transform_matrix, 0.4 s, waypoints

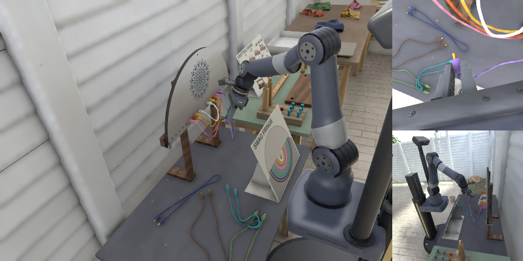R 498 -114 326, 32 30 -90, 52 -85 -10, 13. Base. Camera 28 868 1040, 45 -69 -57, -87 -48 -10
matrix: 0.791 0.524 0.315 0.498 0.441 -0.846 0.298 -0.114 0.423 -0.097 -0.901 0.326; gripper: 0.013
base: 0.000 0.000 0.000

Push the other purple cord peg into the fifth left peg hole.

matrix: 0.892 0.244 0.381 0.529 0.206 -0.969 0.139 -0.045 0.403 -0.045 -0.914 0.358; gripper: 0.000
